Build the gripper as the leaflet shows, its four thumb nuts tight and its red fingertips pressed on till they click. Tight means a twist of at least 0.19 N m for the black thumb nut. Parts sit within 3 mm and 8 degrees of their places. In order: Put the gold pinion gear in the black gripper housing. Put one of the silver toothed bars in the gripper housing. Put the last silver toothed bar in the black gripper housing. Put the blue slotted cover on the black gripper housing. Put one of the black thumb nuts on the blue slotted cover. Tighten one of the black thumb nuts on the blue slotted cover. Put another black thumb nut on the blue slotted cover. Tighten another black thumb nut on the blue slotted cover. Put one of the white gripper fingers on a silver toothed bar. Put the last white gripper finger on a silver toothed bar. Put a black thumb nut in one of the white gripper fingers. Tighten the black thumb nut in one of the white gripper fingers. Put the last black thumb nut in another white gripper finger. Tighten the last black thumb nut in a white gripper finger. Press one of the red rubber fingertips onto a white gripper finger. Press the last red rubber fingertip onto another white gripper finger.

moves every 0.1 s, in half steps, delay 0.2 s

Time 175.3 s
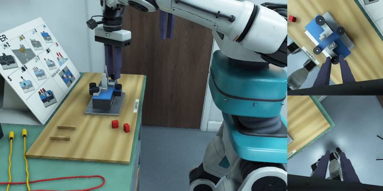C527 R526568521500600500574500567032e575521575 L476593472500600500424501566024e503511404

L499502503500610500500
L501502502501610502500
L501502502500610500500
L500502500500610500500
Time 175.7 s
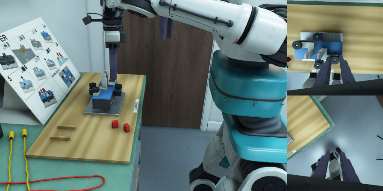C527 R526568521500600500574500567032e575521575 L476593472500600499499501600024e502515403

L500502500500610500500
L500502500500610500500
L500502500499610498500
L500502500499610498500
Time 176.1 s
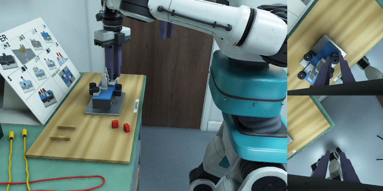C527 R526568521500600500574500567032e575521575 L476593472499600500575501567024e501517402

L501502502500610500500
L501502502500610500500
L499502503499610498500
L498502501499610498500
